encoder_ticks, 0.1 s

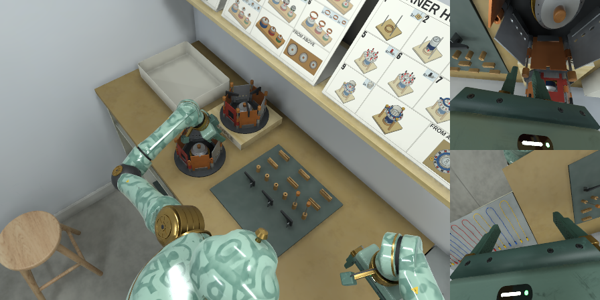R joints 133 28 -94 104 -96 116 -142, 402 -89 323, 0 0 -100, 0 100 0, 110. L joints 147 121 -120 102 108 -91 7, 365 615 119, 54 -4 -84, 8 100 1, 30. Torso joints 302. Base. Camera 21 -150 1169, 25 53 -81, 90 -45 -1
3562,2365,983,3237,956,3370,435,110,3718,3425,685,3213,3271,1010,2133,30,302,0,0,2048

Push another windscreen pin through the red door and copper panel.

3560,2365,982,3238,955,3368,436,110,3727,3426,682,3212,3271,1002,2136,30,303,0,0,2048
